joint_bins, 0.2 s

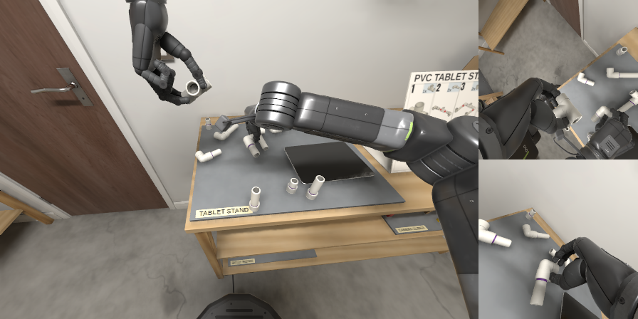R joints 106 28 -84 106 49 -83 63, 582 -47 107, 26 -9 -96, 95 23 23, 20, tips 16 28 125, 24 62 126, 6 64 125, -10 41 61, -22 40 55. L joints 142 24 -103 72 127 -108 142, 502 101 274, -1 -60 -80, 7 -80 60, 32, tips 16 -19 125, 23 -67 125, 6 -63 124, -10 -43 56, -22 -42 51. Torso joints 176. Base. Head 0 35. Camera 169 0 409, 71 0 -71, 0 -100 0

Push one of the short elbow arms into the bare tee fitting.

123 111 122 111 128 129 119 14 128 127 128 128 129 128 128 128 128 128 128 128 128 128 128 128 128 128 128 128 128 128 44 128 127 128 128 129 128 128 128 128 128 128 128 128 128 128 128 128 128 128 128 128
